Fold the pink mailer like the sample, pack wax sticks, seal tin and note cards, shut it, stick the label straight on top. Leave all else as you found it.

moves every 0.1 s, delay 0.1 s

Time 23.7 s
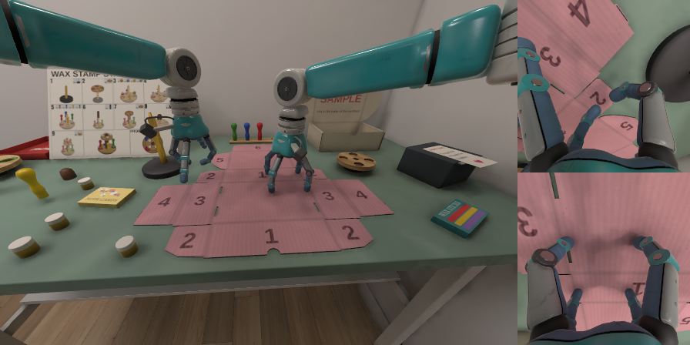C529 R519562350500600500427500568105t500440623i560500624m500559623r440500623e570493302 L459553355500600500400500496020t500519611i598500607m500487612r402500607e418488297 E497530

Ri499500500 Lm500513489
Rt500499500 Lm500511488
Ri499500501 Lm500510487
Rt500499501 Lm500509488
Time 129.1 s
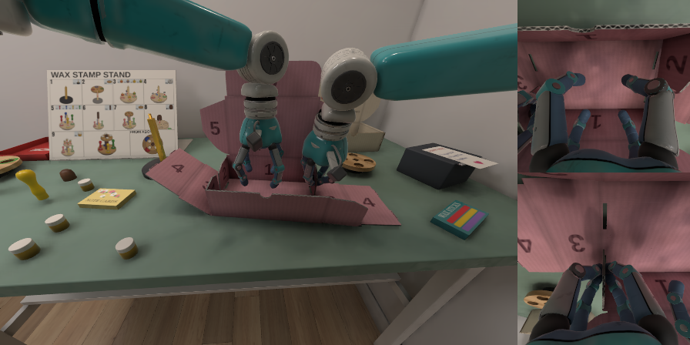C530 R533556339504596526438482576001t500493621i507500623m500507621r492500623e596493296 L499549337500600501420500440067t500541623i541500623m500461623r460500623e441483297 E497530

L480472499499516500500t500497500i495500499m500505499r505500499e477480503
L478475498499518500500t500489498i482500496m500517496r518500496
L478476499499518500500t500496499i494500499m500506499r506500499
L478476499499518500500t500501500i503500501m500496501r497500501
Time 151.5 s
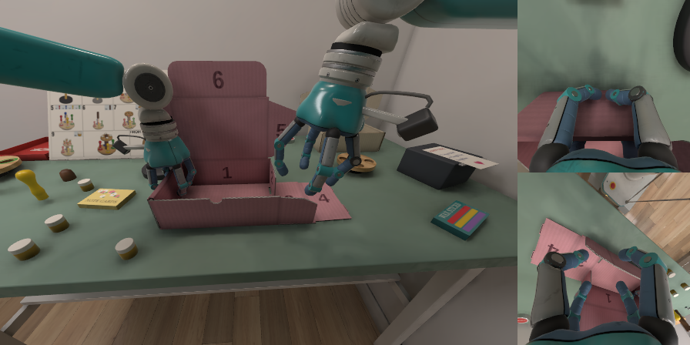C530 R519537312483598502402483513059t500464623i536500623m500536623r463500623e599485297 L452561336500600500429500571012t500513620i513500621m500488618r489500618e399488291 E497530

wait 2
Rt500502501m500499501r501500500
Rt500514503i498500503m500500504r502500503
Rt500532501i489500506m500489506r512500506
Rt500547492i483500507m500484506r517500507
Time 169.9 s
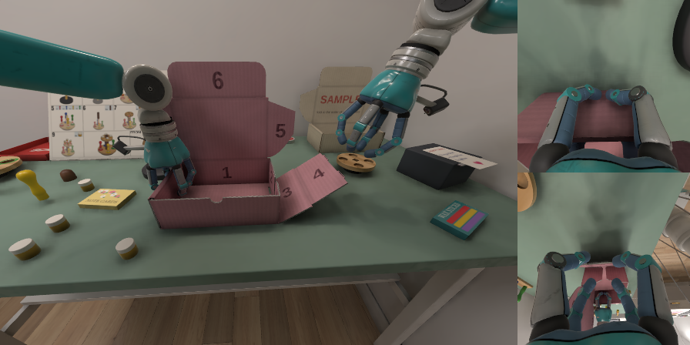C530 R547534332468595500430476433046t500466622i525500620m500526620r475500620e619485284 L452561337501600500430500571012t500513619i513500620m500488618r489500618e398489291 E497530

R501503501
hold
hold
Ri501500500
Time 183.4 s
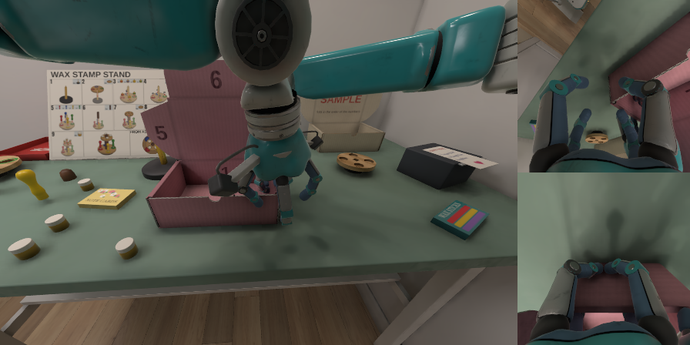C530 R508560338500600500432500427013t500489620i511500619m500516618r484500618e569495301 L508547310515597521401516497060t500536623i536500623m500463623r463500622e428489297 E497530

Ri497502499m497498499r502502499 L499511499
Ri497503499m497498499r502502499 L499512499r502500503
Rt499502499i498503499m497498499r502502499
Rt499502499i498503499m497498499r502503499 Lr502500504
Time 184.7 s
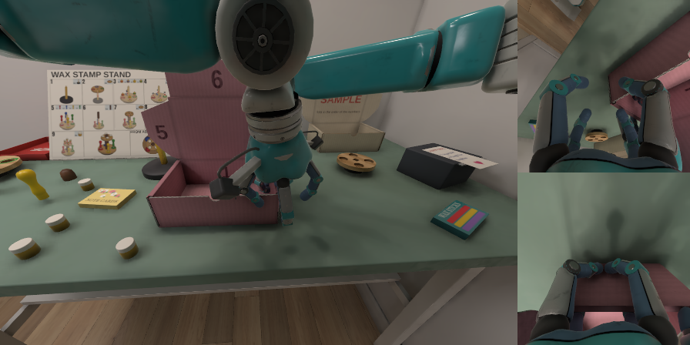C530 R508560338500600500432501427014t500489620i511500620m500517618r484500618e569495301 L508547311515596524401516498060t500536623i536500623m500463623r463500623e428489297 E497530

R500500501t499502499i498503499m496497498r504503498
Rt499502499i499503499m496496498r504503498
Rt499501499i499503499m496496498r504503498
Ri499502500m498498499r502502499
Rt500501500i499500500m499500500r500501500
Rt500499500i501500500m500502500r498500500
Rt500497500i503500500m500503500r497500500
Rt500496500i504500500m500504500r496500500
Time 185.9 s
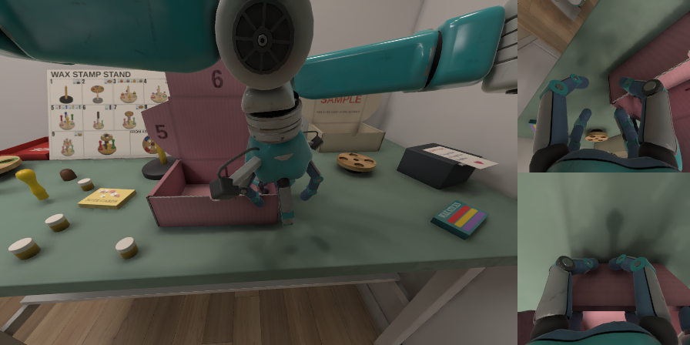C530 R508560338500600500432500427029t500480621i519500620m500523619r477500619e569495301 L508547311515596524401516498060t500536623i536500623m500463623r463500623e428489297 E497530

Rt500495501i507500501m500503501r497500501
Rm500500501r500500501
hold
hold
hold
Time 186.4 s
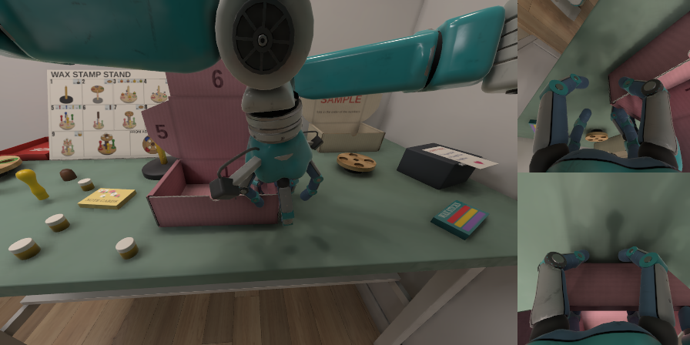C530 R508560338500600500432500427059t500464623i536500623m500536623r464500623e569495301 L508547311515596524401516498060t500536623i536500623m500463623r463500623e428489297 E497530

hold
R501499501
R501499501499499501500
Rr499500500
R501500500
hold
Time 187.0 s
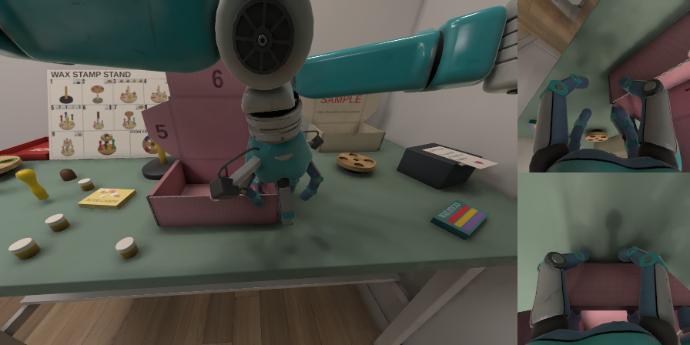C530 R508560338499600499432499426059t500464623i536500623m500536623r464500623e570495301 L508547311515596524401516498060t500536623i536500623m500463623r463500623e428489297 E497530

Rt500496500i504500500m500503500r497500500 L498512499r502500502
R499496500500501499500t500493500i507500500m500507500r493500500 L498506499
R498491499r494500500 L497499499
R498480497 L490490500494498501500
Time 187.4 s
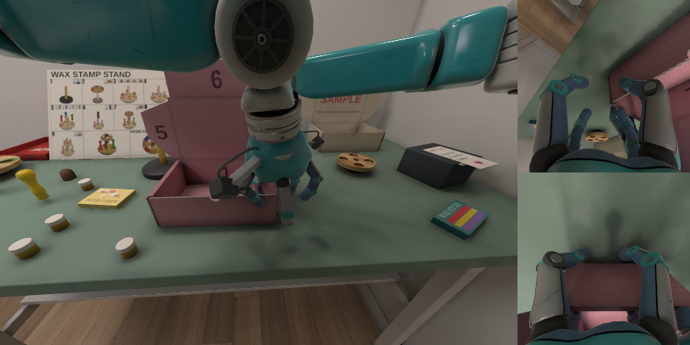C530 R508560337500600499432500427064t500461623i539500623m500539623r461500623e570495301 L508547310515596523401516498060t500536623i536500623m500463623r463500624e428489297 E497530

R500469494501501500500 L481481500494494500500
R503464491501503500500 L470478499493489500500r500500499
R506467488500505499500 L460482499492485500500r499500498
R511477488500510499500 L455486500491484500500
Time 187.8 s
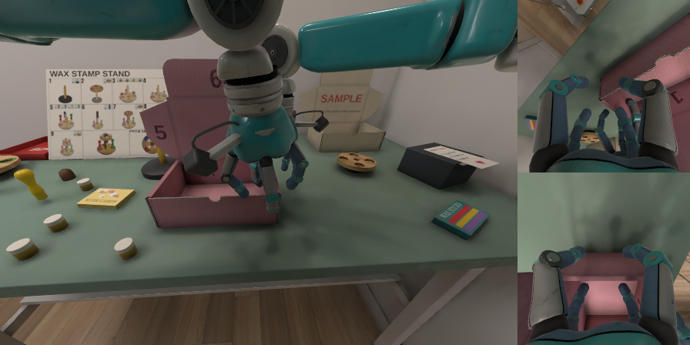C530 R508548335500600500430500428072t500457623i543500623m500543623r457500623e572489302 L500541310512598516402515488060t500536623i536500623m500463623r465500625e421486297 E497530

R515487488500515500500 L453487499491484501500r498500499
R517492488499518500500 L454487494493483502500
R518494487499518500500 L455487490494483502500
R517494487500518500500 L455488486494483502500
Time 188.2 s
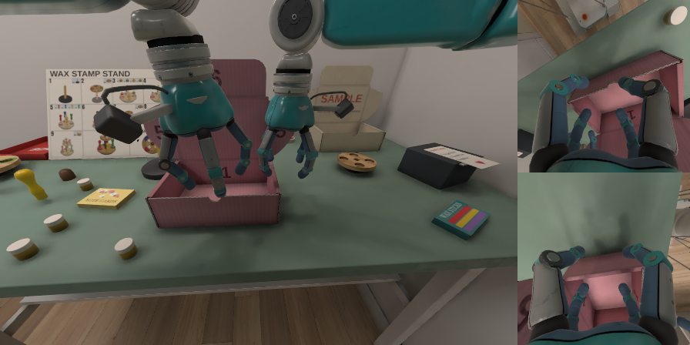C530 R514542330501600500417501444072t500457623i543500623m500543623r457500623e580486302 L480535309509599507408511462060t500536623i536500623m500463623r464500623e404483293 E497530

R517494488500518500500e520496496 L455488484494482502500e463489483
R518494489500518500500 L456489483495482503500
R518494489500518500500 L457488484495483503500
R517494488500518500500 L464491486496486502500
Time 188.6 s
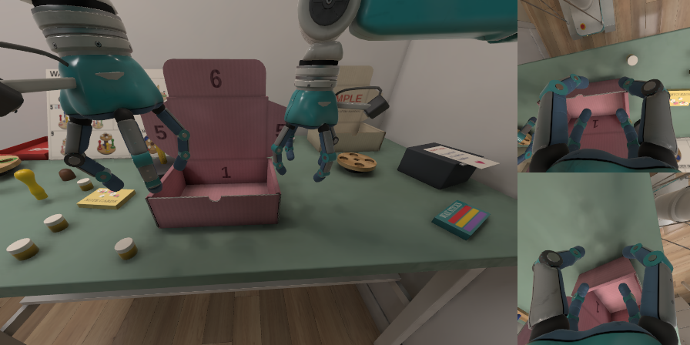C530 R521540325501600500406500465072t500457623i543500623m500543623r457500623e589485300 L463531304506600501419505441060t500536623i536500623m500463623r463500623e387479286 E497530

R517494488500518500500 L475493489497490502500
R518494488499518500500 L487496494498495501500
R518494488499518500500
R517494488500517500500 L500499499
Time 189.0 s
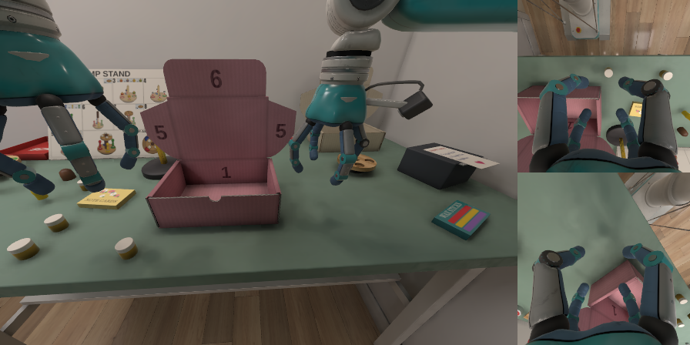C530 R528538320500600500400500492072t500457623i543500623m500543623r457500623e598485297 L449528299503600497432500427060t500536623i536500623m500463623r463500623e378476279 E497530

R517494488500518500500
R518494488500518500500
R518494488500518500500
R517494488499518500500
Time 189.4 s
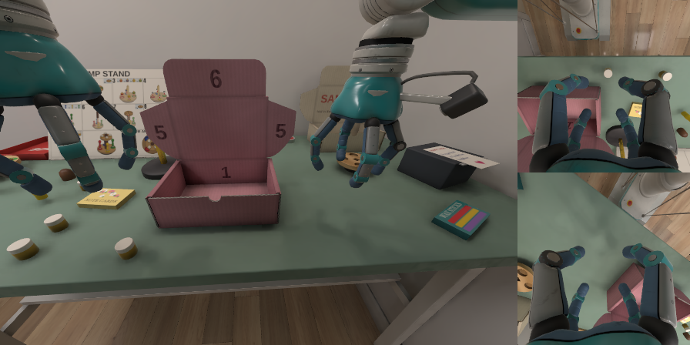C530 R537535315500600500402500522072t500457623i543500623m500543623r457500623e606484293 L448528299503600496432499426060t500536623i536500623m500463623r463500623e377476279 E497530

R517494489499518500500
R517494489500518499500
R518493488500518499500
R518493488500518500500
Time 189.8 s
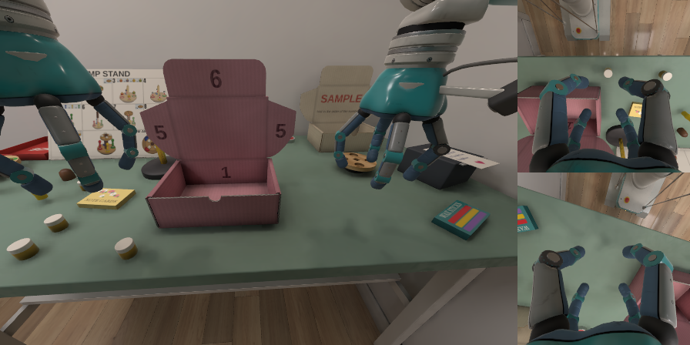C530 R543533311500600500411500545072t500457623i543500623m500543623r457500623e613483289 L448528299503600496432499427060t500536623i536500623m500463623r463500623e378476279 E497530

R517494488500517500500
R514495490500514500500
R510496493500510500500
R505498496500505500500
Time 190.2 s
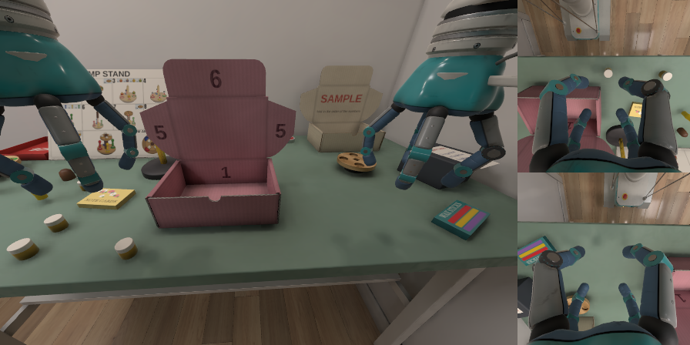C530 R551531305500600500427500568072t500457623i543500623m500543623r457500623e620481283 L448528299503600496432499427060t500536623i536500623m500463623r463500623e377476279 E497530

hold
hold
R500498500500500500500
R500498499
B500500503
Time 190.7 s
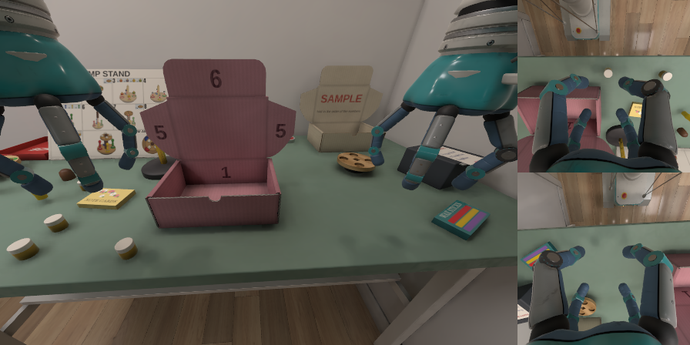C530 R552530304500600500430500572072t500457623i543500623m500543623r457500623e621480282 L448528299503600496432499427060t500536623i536500623m500463623r463500623e378476279 E497530

R500499499 B499500512
B498500528
R499499499 L499498498 B497501543
B496502554
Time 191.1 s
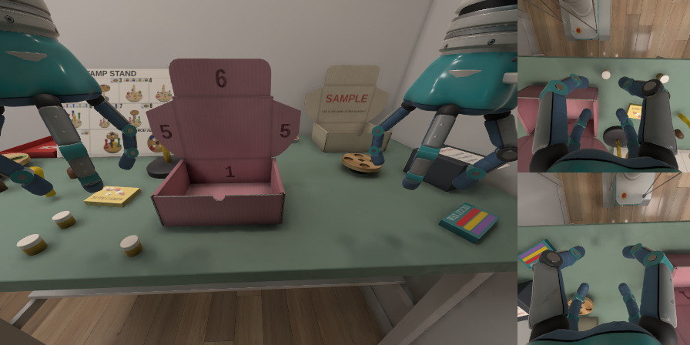C530 R552531304500600500430500572072t500457623i543500623m500543623r457500623e620480284 L448528299503600496432499427060t500536623i536500623m500463623r463500623e377476277 E497530

R499499500 L499499500 B496503563
B496505571
R499499500 B495507574
B495509573
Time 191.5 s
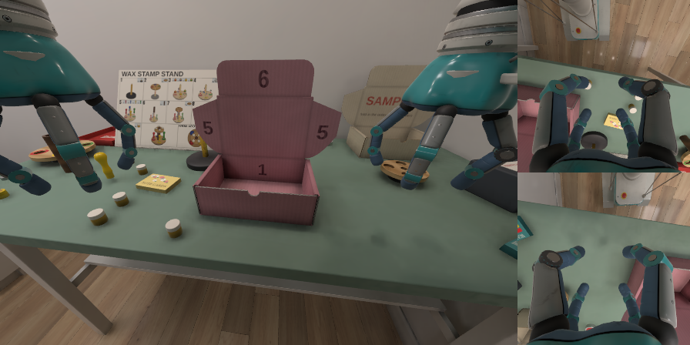C530 R552531304500600500430500572072t500457623i543500623m500543623r457500623e619480286 L448527299503600496432499427060t500536623i536500623m500463623r463500623e376476276 E497530

L500499499 B495512571
B496514564
B498516556
B500517543
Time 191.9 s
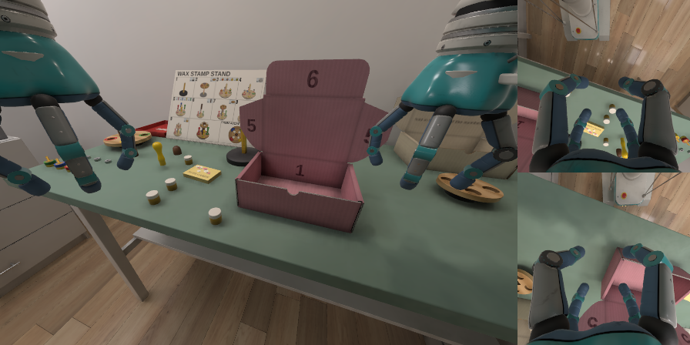C530 R552531304500600500430500572072t500457623i543500623m500543623r457500623e621481283 L448528299503600497432500427060t500536623i536500623m500463623r463500623e377476279 E497530

B501519526
R501499500 L501499501
hold
hold
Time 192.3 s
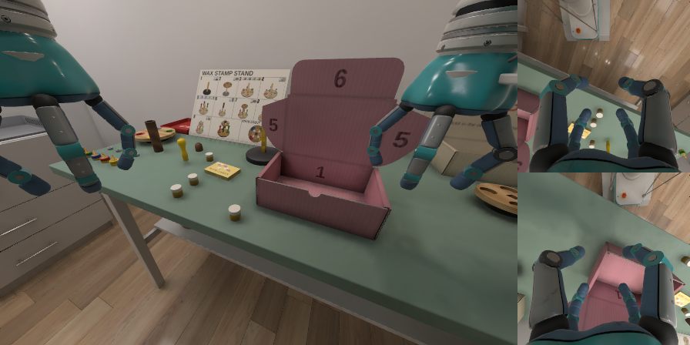C530 R552531304500600500430500572072t500457623i543500623m500543623r457500623e621480282 L448528299503600496432499427060t500536623i536500623m500463623r463500623e377476279 E497530

hold
hold
hold
hold
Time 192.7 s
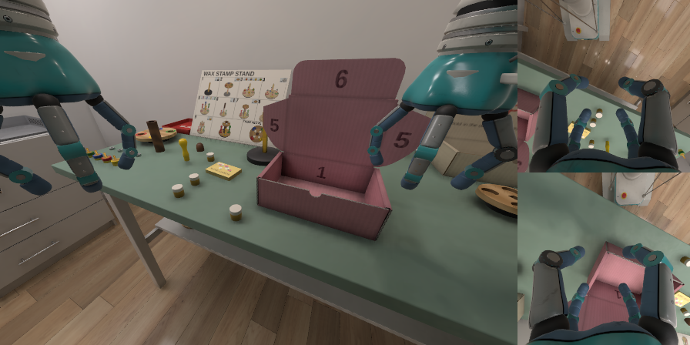C530 R552531304500600500430500572072t500457623i543500623m500543623r457500623e621480282 L448527299503600496432499427060t500536623i536500623m500463623r463500623e377476279 E497530

hold
R511499497t500492500i508500500m500507500r492500500 B500500500
R523500494t500484500i516500500m500515500r484500500
R537501489t500486500r486500500
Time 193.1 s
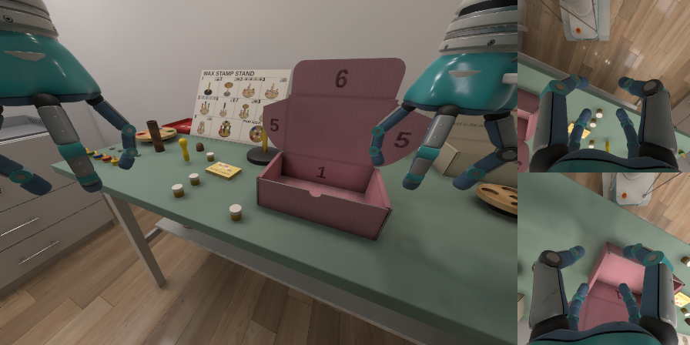C530 R554531304500600500430500572075t500456623i544500623m500544623r456500623e623480281 L448528299503600496432499427060t500536623i536500623m500463623r463500623e378476279 E497530

R547502488i509500500
R551502489 L501499501
R551501488
R550501487
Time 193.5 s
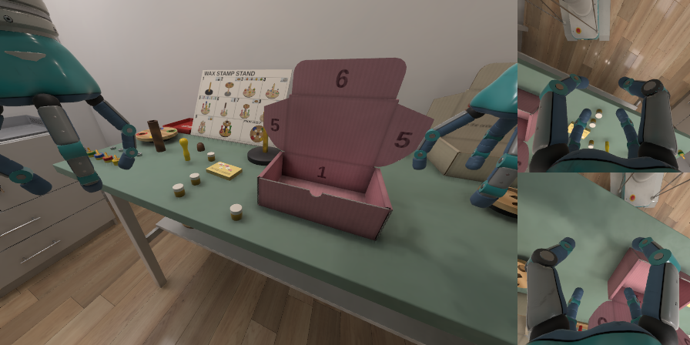C530 R570532300500600500430500572101t500442623i558500623m500557623r443500623e636474264 L448527299503600496432499427060t500536623i536500623m500463623r463500623e377476279 E497530

R551502487
R551502488500499500500
R550502488
R549502488
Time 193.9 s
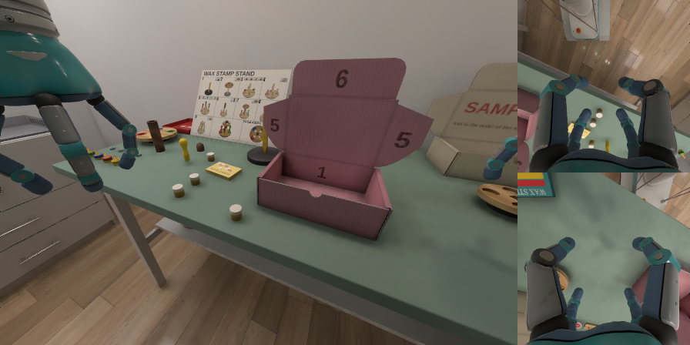C530 R592533295500600500430500571102t500442623i558500623m500558623r442500623e643462243 L448527299503600496432499427060t500536623i536500623m500463623r463500623e377476279 E497530

R547502485
R542504477 L499499499
R535505468
R530506461
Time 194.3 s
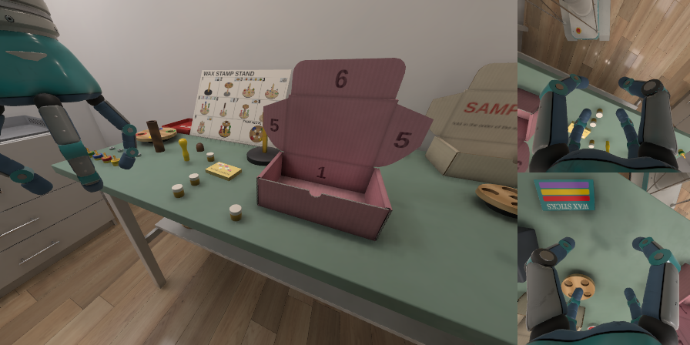C530 R615535286499600500430500571102t500442623i558500623m500558623r442500623e641448227 L448527299503600496432499427060t500536623i536500623m500463623r463500623e377476279 E497530

R527507458e486474472
R525509459
R522513464
R514523476
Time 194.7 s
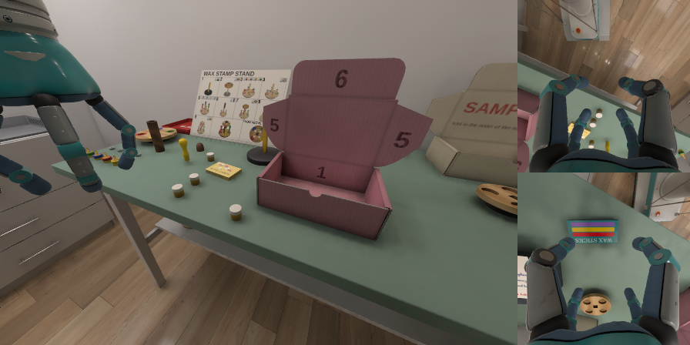C530 R626538271500600500430499571102t500442623i558500623m500558623r442500623e635437216 L448527299503600496432499427060t500536623i536500623m500463623r463500623e377476279 E497530

R506530489
R502528496
R501521499
R500511500
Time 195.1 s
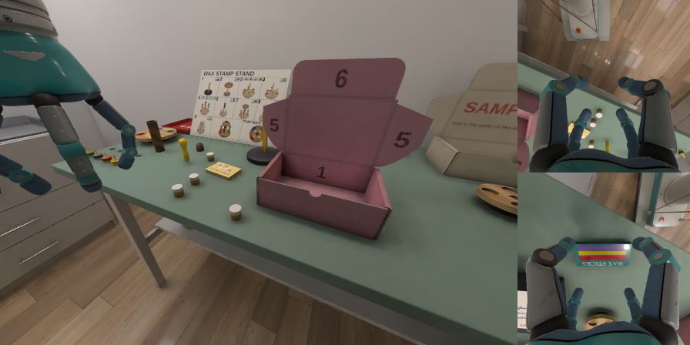C530 R631550262500600500429500571102t500442623i558500623m500558623r442500623e637439218 L448527299503600496432499427060t500536623i536500623m500463623r463500623e377476279 E497530

hold
hold
hold
hold
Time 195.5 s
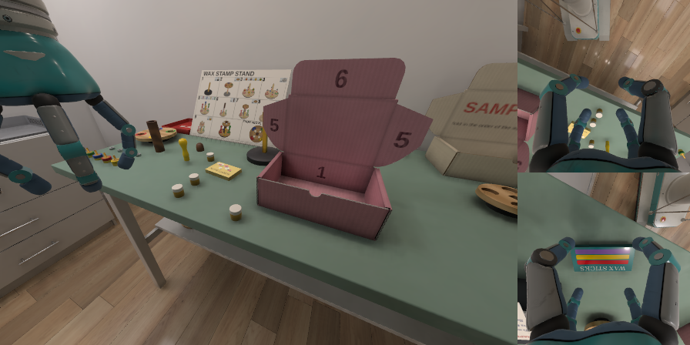C530 R631553262500600500430500571102t500442623i558500623m500558623r442500623e638441220 L448527299503600496432499427060t500536623i536500623m500463623r463500623e377476279 E497530

R500498499
hold
R500498499
hold
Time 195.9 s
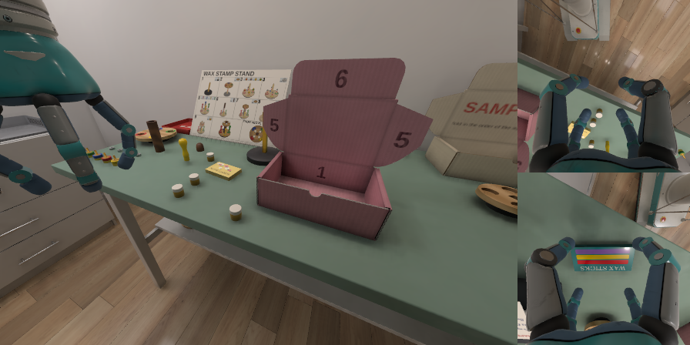C530 R631553262500600500430500571102t500442623i558500623m500558623r442500623e638441220 L448527299503600496432499427060t500536623i536500623m500463623r463500623e377476279 E497530

hold
hold
R500503499
R500508499500499500500
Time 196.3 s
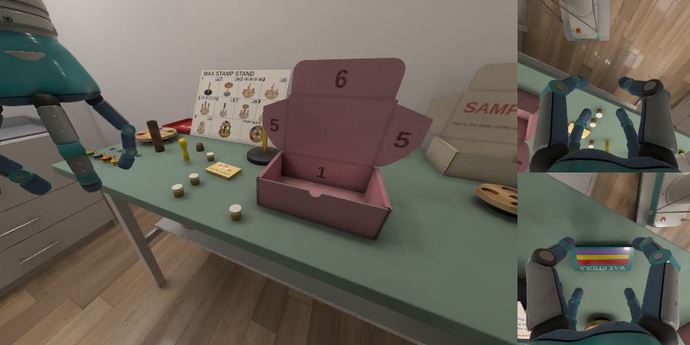C530 R631553262500600500430500571102t500442623i558500623m500558623r442500623e638441220 L448527299503600496432499427060t500536623i536500623m500463623r463500623e377476279 E497530

R501513499
R501515499500499500500
R501513499
R501509500
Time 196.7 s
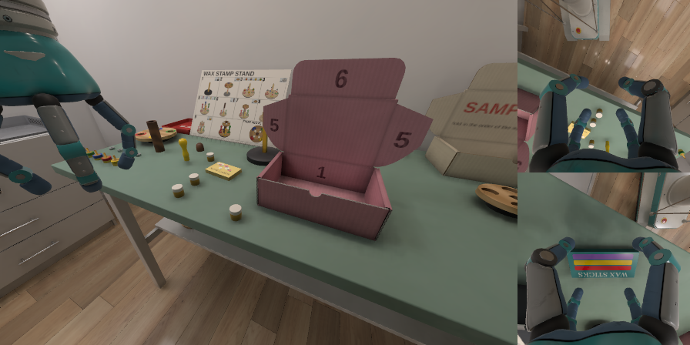C530 R632558262500600500429500570102t500442623i558500623m500558623r442500623e640445222 L448527299503600496432499427060t500536623i536500623m500463623r463500623e377476279 E497530

R501505500
R500501499
hold
hold
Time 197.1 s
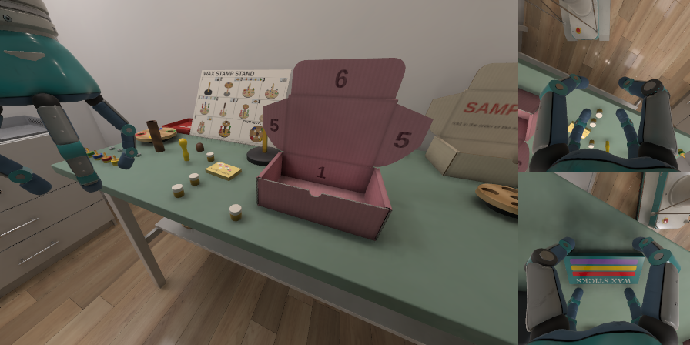C530 R632561262500600500428500570102t500442623i558500623m500558623r442500623e641447223 L448527299503600496432499427060t500536623i536500623m500463623r463500623e377476279 E497530

hold
R500501500
R500504500
R500505500
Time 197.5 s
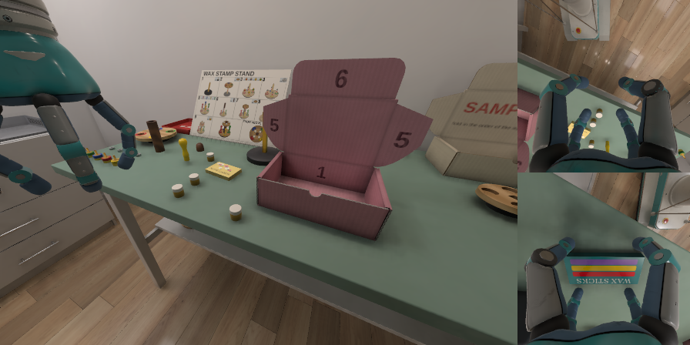C530 R632561262500600500428500570102t500442623i558500623m500558623r442500623e641447224 L448527299503600496432499427060t500536623i536500623m500463623r463500623e377476279 E497530

R500504499
R500504499
R500505499
R500499499
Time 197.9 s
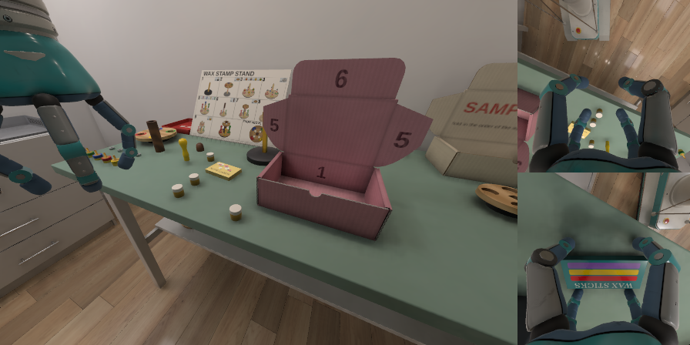C530 R632564262500600500428500570102t500442623i558500623m500558623r442500623e642449225 L448527299503600496432499427060t500536623i536500623m500463623r463500623e377476279 E497530

Rr499500500
hold
hold
hold
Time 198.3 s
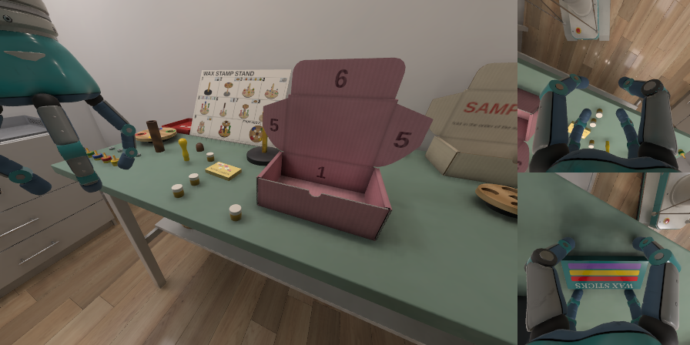C530 R632563262500600500428500570102t500442623i558500623m500558623r442500623e642449224 L448527299503600496432499427060t500536623i536500623m500463623r463500623e377476279 E497530

hold
R500497500
R500496500
hold
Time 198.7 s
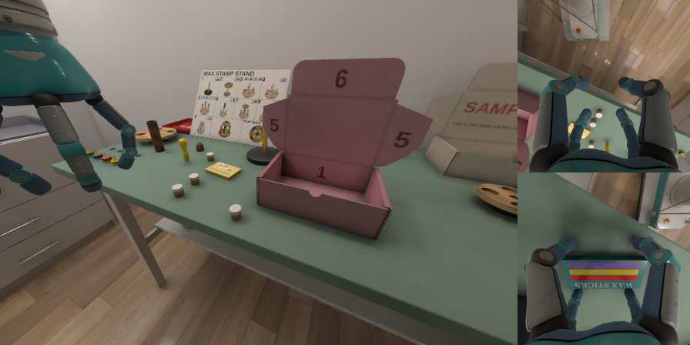C530 R632563262500600500428500570102t500442623i558500623m500558623r442500623e642449224 L448527299503600496432499427060t500536623i536500623m500463623r463500623e377476279 E497530

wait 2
Rt500505500i494500500m500495500r505500500
hold
Rm500495500r505500500
Rt500502500i494500500m500495500r505500500
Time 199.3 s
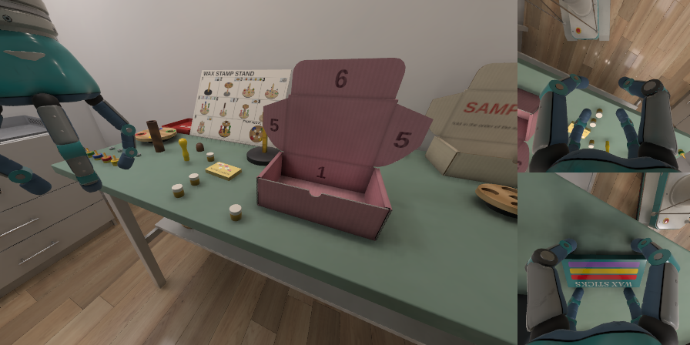C530 R632563262500600500428500570096t500445623i555500623m500555623r445500623e641448224 L448527299503600496432499427060t500536623i536500623m500463623r463500623e377476279 E497530

Rt500502500i494500500m500495500r506500500
Rt500502500m500495500r505500500
Rt500503500i495500500m500495500r505500500
Rt500504500i495500500m500495500r505500500
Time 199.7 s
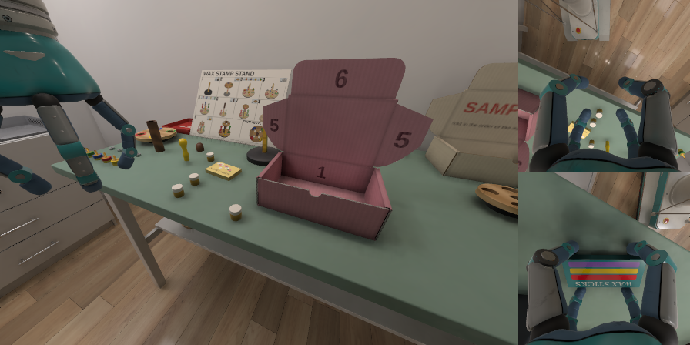C530 R632563262500600500428500570089t500447623i549500623m500550623r450500623e641448224 L448527299503600496432499427060t500536623i536500623m500463623r463500623e377476279 E497530

Rt500504500i495500500m500495500r505500500
Rt500504500i495500500m500495500r505500500
Rt500504500i495500500m500495500r505500500
Rt500505500i500500501m500499500r505500500
